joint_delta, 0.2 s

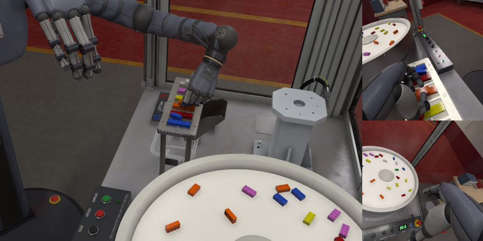R joints 118 10 -80 65 -102 94 -126, 611 -10 1381, 0 0 -100, 100 0 0, 96, tips 15 -12 123, 21 106 124, 4 106 125, -13 107 122, -28 104 102. L joints 20 57 -4 79 99 -96 -46, 443 417 988, -32 -25 -91, -60 80 0, 4, tips 17 -33 107, 19 -59 109, 7 -44 63, -10 -41 57, -22 -41 52. Torso joints 783. Base. Camera 1146 -297 1721, -55 56 -62, 68 73 6

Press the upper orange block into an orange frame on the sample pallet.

R500500500499500499499500 L514509503509509486519496t501492496i501509495m500499499r500499499l500500500 B500500500
